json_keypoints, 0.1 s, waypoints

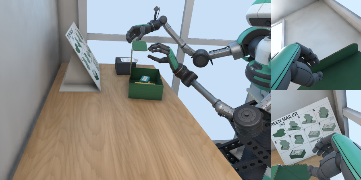R 743 -175 214, 25 80 -55, 96 -29 1, 35, tips 15 22 124, 21 72 126, 4 72 125, -12 73 122, -28 75 109. L 640 50 198, 100 -4 -2, -2 -3 -100, 21, tips 15 -32 124, 21 -67 125, 4 -69 126, -12 -69 122, -28 -68 110. Base. Camera 651 1065 454, 4 -91 -41, -99 -8 8
{"right": {"points": [713.5, -271.1, 279.5, 716.7, -167.4, 213.2, 769.2, -183.1, 213.8], "thumb": [15.0, 22.2, 124.2], "index": [20.8, 72.0, 125.5], "middle": [3.7, 71.9, 125.4], "ring": [-12.4, 72.9, 121.8], "little": [-28.0, 74.8, 109.2]}, "left": {"points": [519.6, 55.0, 200.8, 639.1, 49.4, 177.9, 639.9, 50.8, 219.0], "thumb": [15.0, -32.1, 124.5], "index": [20.9, -66.8, 125.1], "middle": [3.8, -69.4, 125.6], "ring": [-12.1, -69.3, 121.6], "little": [-27.8, -68.3, 109.7]}, "base": [0.0, 0.0, 0.000]}

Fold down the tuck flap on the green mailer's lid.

{"right": {"points": [713.6, -270.5, 280.3, 716.4, -167.6, 212.8, 769.3, -183.1, 213.8], "thumb": [15.1, 21.9, 124.3], "index": [20.8, 72.2, 125.5], "middle": [3.7, 71.6, 125.5], "ring": [-12.5, 73.3, 121.8], "little": [-27.9, 74.7, 109.2]}, "left": {"points": [512.0, 99.2, 227.1, 626.0, 82.3, 183.8, 634.5, 91.6, 237.5], "thumb": [14.5, -21.2, 123.8], "index": [20.9, -71.2, 125.4], "middle": [3.8, -72.3, 124.8], "ring": [-12.1, -71.9, 121.6], "little": [-28.0, -74.1, 108.7]}, "base": [-0.1, -0.2, 0.000]}
